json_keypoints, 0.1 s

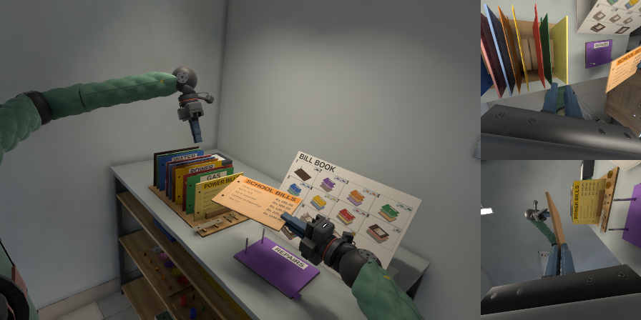R 710 -64 197, 0 100 8, 19 8 -98, 4. L 734 365 282, 3 -41 -91, -30 -88 38, 14. Base. Camera 139 -436 605, 67 65 -36, 72 -68 10
{"right": {"points": [709.9, -183.5, 188.1, 707.4, -64.8, 209.3, 711.9, -63.0, 185.6]}, "left": {"points": [730.8, 414.1, 391.5, 729.4, 350.2, 288.5, 739.6, 380.2, 275.5]}, "base": [0.0, 0.0, 0.000]}

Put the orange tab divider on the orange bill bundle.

{"right": {"points": [710.0, -227.9, 172.3, 720.8, -108.3, 182.2, 722.8, -108.5, 162.2]}, "left": {"points": [731.2, 427.5, 368.1, 744.4, 375.8, 259.3, 752.3, 407.9, 250.3]}}
